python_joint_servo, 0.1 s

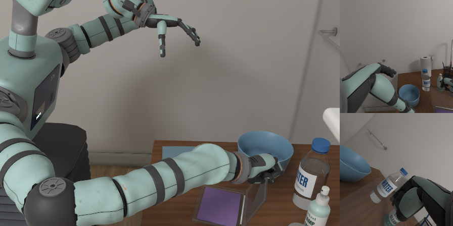R joints 80 68 -61 86 -132 29 -153, 740 -229 118, 45 18 -88, 81 33 48, 0, tips 17 37 68, 15 41 105, 5 37 63. L joints 114 55 -51 123 96 -118 160, 524 18 351, 41 -51 -76, -90 -37 -23, 81, tips 13 10 103, 18 -89 104, 3 -89 105. Torso joints 121. Camera 537 -816 628, -4 87 -50, 100 5 0
right.servo_j([1.400, 1.179, -1.064, 1.502, -2.308, 0.501, -2.669])
right.gripper.move(0.000)
right.move_thumb(0.017, 0.037, 0.068)
right.move_index(0.015, 0.041, 0.105)
right.move_middle(0.005, 0.037, 0.063)
left.servo_j([1.986, 0.952, -0.882, 2.152, 1.675, -2.067, 2.788])
left.gripper.move(0.081)
left.move_thumb(0.013, 0.010, 0.103)
left.move_index(0.018, -0.089, 0.104)
left.move_middle(0.003, -0.089, 0.105)
torso.move(0.121)

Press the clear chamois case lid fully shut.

right.servo_j([1.358, 1.209, -1.026, 1.593, -2.409, 0.542, -2.588])
right.move_index(0.015, 0.040, 0.105)
right.move_middle(0.005, 0.036, 0.063)
